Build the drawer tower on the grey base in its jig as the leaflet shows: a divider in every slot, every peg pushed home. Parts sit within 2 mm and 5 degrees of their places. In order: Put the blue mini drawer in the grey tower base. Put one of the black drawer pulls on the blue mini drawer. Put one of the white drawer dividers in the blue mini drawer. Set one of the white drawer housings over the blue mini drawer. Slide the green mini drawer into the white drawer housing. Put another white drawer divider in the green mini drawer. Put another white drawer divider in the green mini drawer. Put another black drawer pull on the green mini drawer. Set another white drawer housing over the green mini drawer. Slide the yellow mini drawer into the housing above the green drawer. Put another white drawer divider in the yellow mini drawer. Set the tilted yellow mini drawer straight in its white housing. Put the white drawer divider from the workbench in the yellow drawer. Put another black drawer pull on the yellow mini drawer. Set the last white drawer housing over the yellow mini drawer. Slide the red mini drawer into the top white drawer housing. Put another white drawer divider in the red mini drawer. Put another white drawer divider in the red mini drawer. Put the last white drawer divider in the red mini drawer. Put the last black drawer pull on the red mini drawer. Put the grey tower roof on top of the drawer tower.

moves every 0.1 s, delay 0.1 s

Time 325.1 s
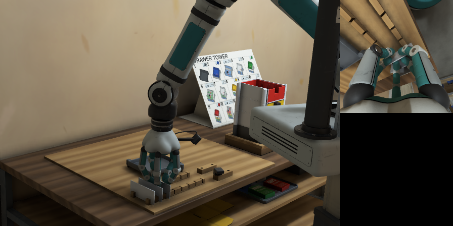C516 R501649592500600500430500429024t500480646i519494647m512516646r488516647l481494647e552499578

hold
Ri495502500m497496500r503496500l505502500
hold
Ri495502500m497496500r503496500l505502500
Ri495501500m497496500r503496500l505501500
Rm497496500r503495500
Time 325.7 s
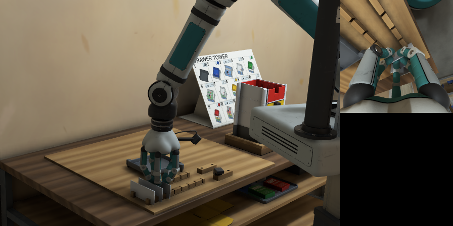C516 R501649592500600500430500429018t500480646i515495647m509513647r491513647l486495647e552499578

Ri496502499m497496499l504502499
Ri495503498m497495499r503495499l505503498
Ri494504497r504494497l505504497
Ri494505497m497495499r504494497l505505497
Ri495506496m496494497l505506496
Ri496507497m496494497l504507496
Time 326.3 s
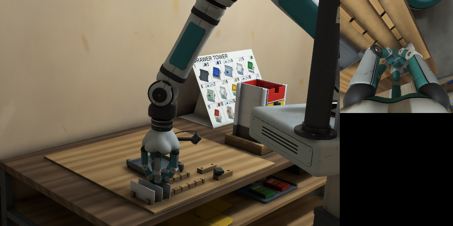C516 R501649592500600500430500429014t500480646i511495647m507510648r493510648l489495647e552499578

hold
R502498500
R502490500
R501478500
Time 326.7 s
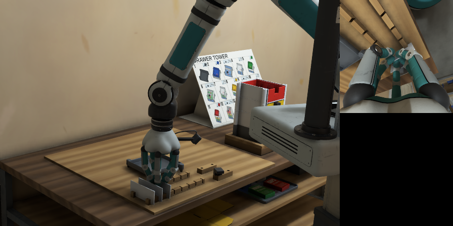C516 R501649592500600500430500429014t500480646i511496647m507511648r493511649l489496646e552499578

R501463499
R502452500500501500500
R506449506500506501500
R512452515500511501500
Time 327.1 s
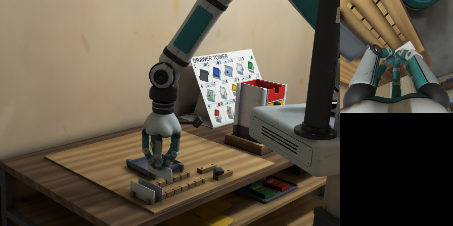C516 R501634592500600500429500429014t500480646i511496647m507511649r493511649l489496646e561490576

R520463526500514501500
R527474535500515501500
R530480539500515501500
R530482540500515502500
